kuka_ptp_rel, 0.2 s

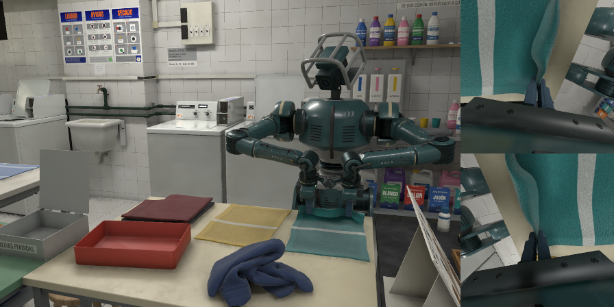R joints 82 25 -95 101 98 -87 -14, 363 -57 865, -29 0 -96, 96 -1 -29, 5. L joints 81 31 -94 105 96 -88 -15, 358 85 866, -29 -1 -96, -96 -1 29, 5. Torso joints 371. Base. Camera 1801 116 1397, -93 -31 -22, -31 95 -2

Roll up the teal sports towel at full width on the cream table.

R: PTP_REL {A1 -1.70, A2 -1.71, A3 0.90, A4 -6.83, A5 5.17, A6 -3.29, A7 -5.17}
R: GRIP(0.0)
L: PTP_REL {A1 -1.33, A2 -2.28, A3 0.50, A4 -6.91, A5 5.16, A6 -3.30, A7 -4.33}
L: GRIP(0.0)
